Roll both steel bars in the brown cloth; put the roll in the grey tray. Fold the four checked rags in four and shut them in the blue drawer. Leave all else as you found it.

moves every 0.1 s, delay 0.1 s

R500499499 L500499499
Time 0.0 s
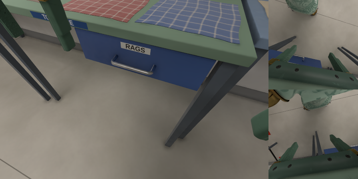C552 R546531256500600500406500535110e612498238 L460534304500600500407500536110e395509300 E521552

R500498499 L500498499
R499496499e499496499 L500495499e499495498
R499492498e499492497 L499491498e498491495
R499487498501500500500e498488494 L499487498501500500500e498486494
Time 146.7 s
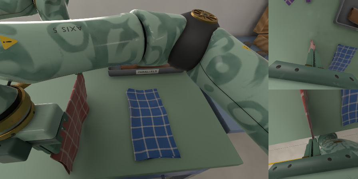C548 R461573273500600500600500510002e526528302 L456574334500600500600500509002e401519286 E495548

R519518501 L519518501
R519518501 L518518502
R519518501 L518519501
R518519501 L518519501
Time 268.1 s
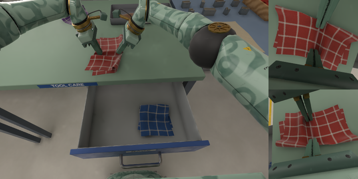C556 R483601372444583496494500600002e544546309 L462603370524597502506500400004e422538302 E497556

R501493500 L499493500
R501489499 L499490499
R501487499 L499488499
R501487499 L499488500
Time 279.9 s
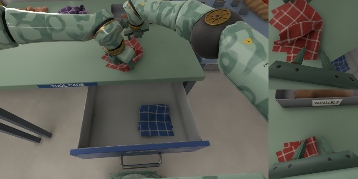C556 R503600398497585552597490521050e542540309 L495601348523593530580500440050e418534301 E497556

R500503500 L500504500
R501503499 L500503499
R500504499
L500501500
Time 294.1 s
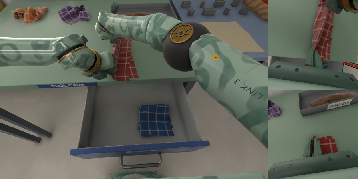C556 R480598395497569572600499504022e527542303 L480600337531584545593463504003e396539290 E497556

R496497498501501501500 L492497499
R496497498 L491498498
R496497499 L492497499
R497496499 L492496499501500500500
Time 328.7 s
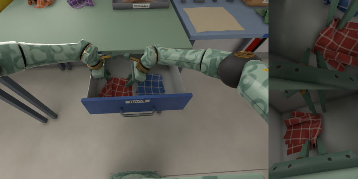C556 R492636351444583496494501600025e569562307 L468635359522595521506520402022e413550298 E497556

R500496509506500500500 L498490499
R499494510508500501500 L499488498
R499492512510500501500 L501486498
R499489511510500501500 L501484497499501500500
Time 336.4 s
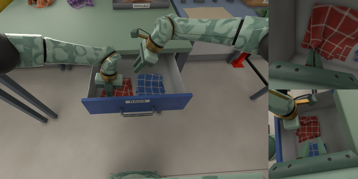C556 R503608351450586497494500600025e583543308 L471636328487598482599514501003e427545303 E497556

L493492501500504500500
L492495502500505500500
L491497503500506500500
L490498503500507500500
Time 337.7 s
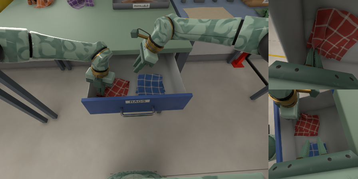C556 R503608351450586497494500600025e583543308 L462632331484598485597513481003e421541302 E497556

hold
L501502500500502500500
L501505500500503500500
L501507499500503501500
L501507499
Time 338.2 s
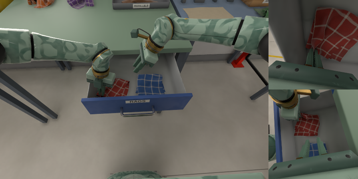C556 R503608351450586497494500600025e583543308 L462634332484598486597513479003e422542302 E497556

L501506500501502500500
L501506500501503500500
hold
hold
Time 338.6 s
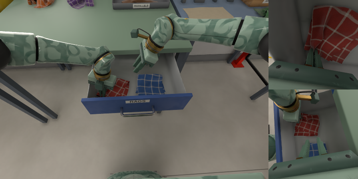C556 R503608351450586497494500600025e583543308 L463637331482598487596514476003e423543302 E497556

hold
L501499499500500500540
L502499499500500500540
L504500499500500500539
L504500499
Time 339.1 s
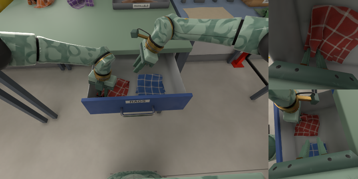C556 R503608351450586497494500600025e583543308 L463637331482598487596514476035e424544302 E497556

L503499498
L502499498
hold
L501500500
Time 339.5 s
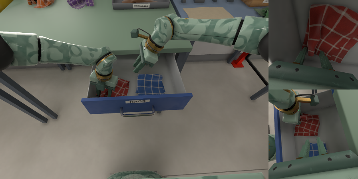C556 R503608351450586497494500600025e583543308 L465637331482598487596514476044e425544302 E497556

hold
hold
L503499498
L505499497
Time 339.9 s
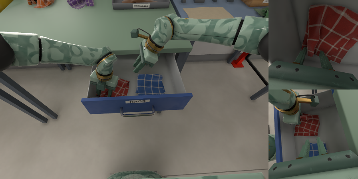C556 R503608351450586497494500600025e583543308 L465637331482598487596514476044e425544302 E497556

L506499497
L507500498
L507500498
L506500497
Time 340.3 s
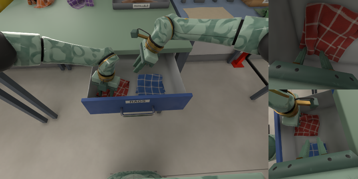C556 R503608351450586497494500600025e583543308 L467637330482598487596514476044e426544303 E497556

L504499498
hold
hold
hold
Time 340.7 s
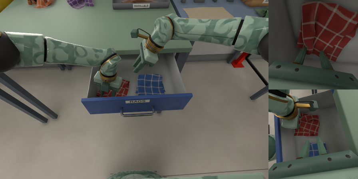C556 R503608351450586497494500600025e583543308 L469637330482598487596514476044e427544303 E497556

L500496499
L500492499
L500488500
L500486501
L501484501499499500500
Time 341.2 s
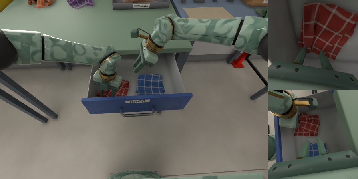C556 R503608351450586497494500600025e583543308 L469634330482598487596514476044e427542303 E497556

L501483501499500500500
L500479504500505500500
L500474506500511500500
L500471508500513500500
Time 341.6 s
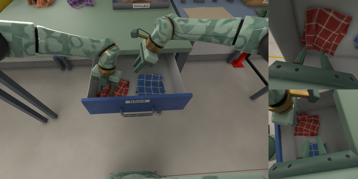C556 R503609351450586497494500600025e583543308 L469627331482598487595514473044e426537303 E497556

L500472509500513500500
L500477507499510500500
L500484505499507500500
L500492502500504500500
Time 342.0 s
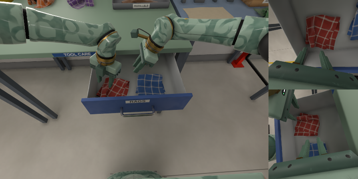C556 R503608351450586497494500600025e583543308 L469616335480598490589513457044e426529303 E497556

hold
L500499500
hold
L500501499500500500462
L501507498500499500500
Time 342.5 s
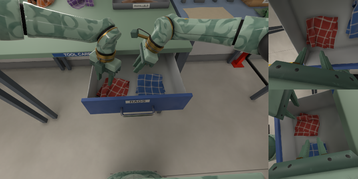C556 R503608351450586497494500600025e583543308 L469614335480598490588513453044e427528303 E497556

L503515497500497500500
L504524495500496500500
L505530493501496500500
L505531493501496500500
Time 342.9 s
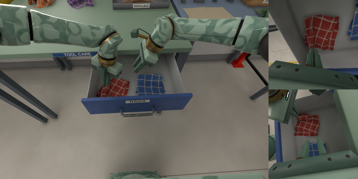C556 R503608351450586497494500600025e583543308 L470620334480597490589513456002e428532303 E497556

L505529494501496500500
L504523496500497500500
L502517498
L501513499
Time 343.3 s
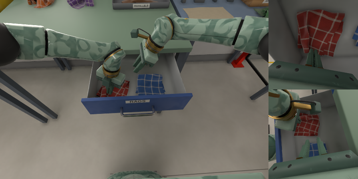C556 R503608351450586497494500600025e583543308 L472632332481597489591514462002e431541304 E497556

L500511498
L500509499
L500507499
L500505500
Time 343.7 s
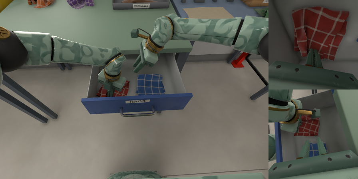C556 R503608351450586497494500600025e583543308 L472637331481597489591514462002e432544304 E497556

L500503500
hold
hold
hold
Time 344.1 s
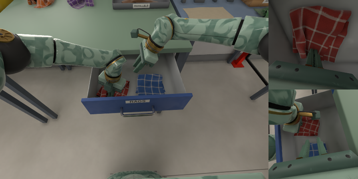C556 R503608351450586497494500600025e583543308 L473639331481598489591514462002e432546304 E497556

L501499499
L503499498
L506500497
L507500497
L507500497
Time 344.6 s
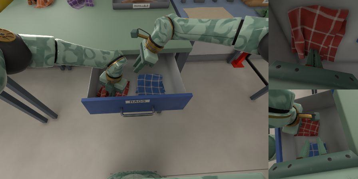C556 R503608351450586497494500600025e583543308 L474639331481598489591514462002e433546304 E497556

L507500497
L507500497
L508500497
L508500497
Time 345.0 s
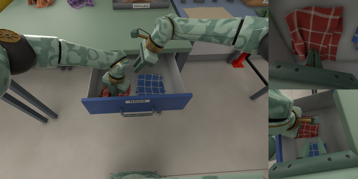C556 R503608351450586497494500600025e583543308 L477639330481598489591514462002e435546304 E497556

L507500496
L507500496
L507500497
L506500498
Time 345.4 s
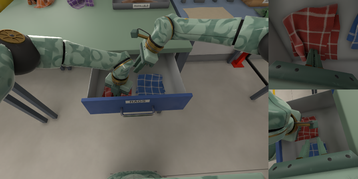C556 R503608351450586497494500600025e583543308 L480639328481598489591514462002e437547304 E497556

L504500498
hold
L501500499
hold
hold
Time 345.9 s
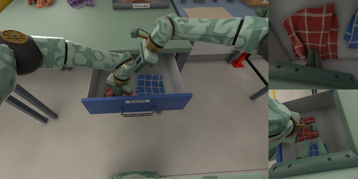C556 R503608351450586497494500600025e583543308 L482639328481598489591514462002e438547304 E497556

L500496500
L499492500
L499487500
L499482501501501501500
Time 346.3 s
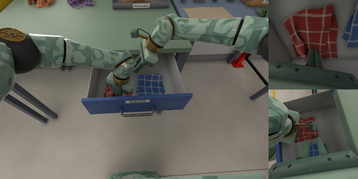C556 R503608351450586497494500600025e583543308 L482637328481598489591514461002e438546304 E497556

L495476504500502501500
L490472507500504500500
L486468509500506500500
L485465510500507500500
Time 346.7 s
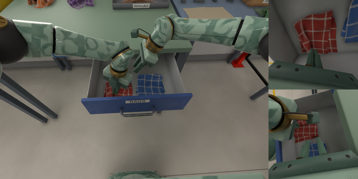C556 R503608351450586497494500600025e583543308 L479627330480598491589514458002e435539304 E497556

L484464511499508500500
L484465511499507500500
L487472509500506500500
L491481506500504501500
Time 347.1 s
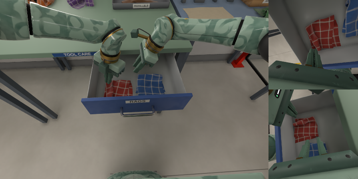C556 R503608351450586497494500600025e583543308 L472612335479598492584514448002e429528303 E497556

L496490502
hold
L500500500500500500500
L500500500
hold
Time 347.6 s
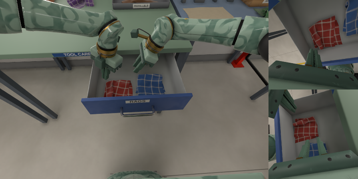C556 R503608351450586497494500600025e583543308 L471609337479597493583514446002e428524302 E497556

hold
R502499499499503498525 L501500499500498499538
R505499499498507497500 L502501499501496498500
R507499498497511495500 L502501498501495497500
R509500498495514494500e501488500 L503501498501494496500
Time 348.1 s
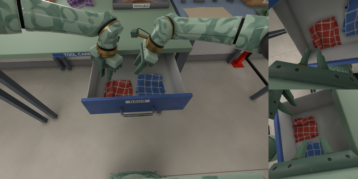C556 R504608351452588498499502600050e583542308 L471609336480598493585513448040e428525302 E497556

R510500498495515494500 L504501498501492496500
R510499497495515494500 L505501498501492496500
R511499497495515493500 L505501498501493496500
R510499497495515493500 L504501498501493496500
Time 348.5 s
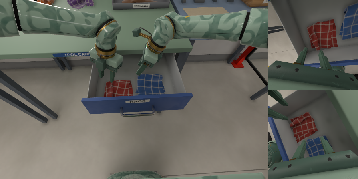C556 R508609350459591501520508598050e584537308 L473609336486599492590509458040e425527302 E497556

R509499497495515494500 L504502498502492496500
R510500497495515494500 L504502498502492496500
R510501497495515493500 L504502498501493496500
R509502496495514493500 L504503498501493496500
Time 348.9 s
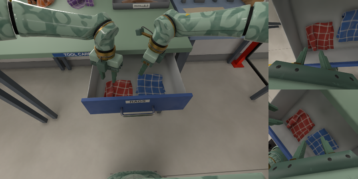C556 R512609349468595501543513590050e584534308 L474610335493600493595505468040e422528302 E497556

R507502496495514494500 L504504498501493496500
R507503496495515494500 L504504498501493496500
R507504497496516494500 L504504497500493497500
R507505496498516495500 L504506497500494499500
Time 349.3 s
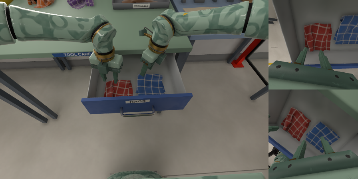C556 R515610348478597500562515577050e582532309 L476612335499600494598500479040e419531301 E497556

R507506496499516496500 L505507497500495500500
R507508496499516496500 L505507496499495501500
R505509496499516496500 L504508496499494500500
R504510495499516496500 L503509496499494500500
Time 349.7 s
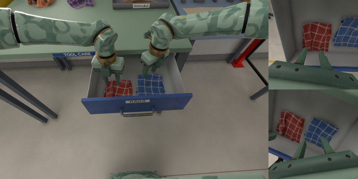C556 R518613346484599501580512559050e581531309 L478615333500600494599499487040e420533302 E497556

R504510495498516496500 L504509497499495500500
R504510495499516496500 L505509497499495501500
R504510495499517495500 L505509496499495501500
R504510495499517495500e491500502 L504509496499494500500
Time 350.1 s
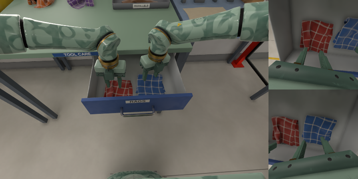C556 R520618345491600502592508538050e580532309 L480619332500600492600499495040e422536302 E497556

R504510495499516496500 L504509497499494500500
R504510495499515496500 L504509497499495500500
R504509496499513497500 L504508497499496500500
R502505497499509498500 L502505498
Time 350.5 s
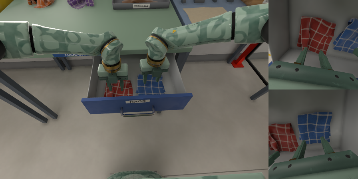C556 R522622342498600501599502514050e577533310 L482623331501599490600500503040e424540303 E497556

L501502498500499500500
R500500499
hold
hold
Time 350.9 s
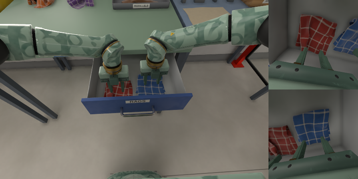C556 R522624342500600500600500506050e576534310 L482625330501599489600500506040e424541303 E497556

R500504499 L500504500
R500509499 L500509499
R500515499 L501514499
R500518499501501500500 L501517499
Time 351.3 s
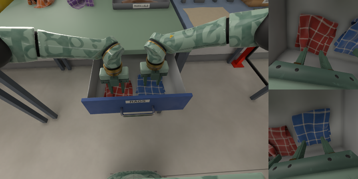C556 R522627342500600500600500507050e576536310 L482627330501599489600500506040e425542303 E497556

R500519499 L501519499
R500519499 L501519499
R500517499 L500516499
R500514499 L500513499501500501500
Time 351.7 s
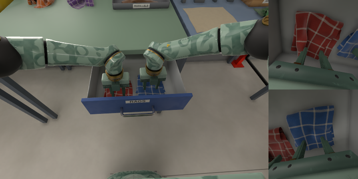C556 R522635342500600500600500506050e574541310 L483636330501599489600500506040e427547302 E497556

R500509499 L500510499
R500506500 L500507499
R500504499 L500504500
R500504499 L500503500
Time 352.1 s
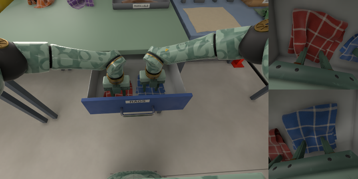C556 R522639342500600501600500506050e573544310 L483640330500599490600501506040e428550302 E497556

hold
hold
R500502506503499500500 L499502508504499500500
R500500512507499500500 L498501516509499500500
R499499516510500500500 L498500520511500501500
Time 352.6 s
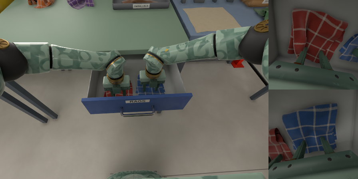C556 R522639343499600502600500506050e573545311 L483640331501600492600500506040e428550303 E497556

R499499516510500500500 L498500521511500501500
R499499516510499500500 L498499522512500501500
R499499516510500500500 L498499520511500501500
R499499510507500500500 L499499512507500501500
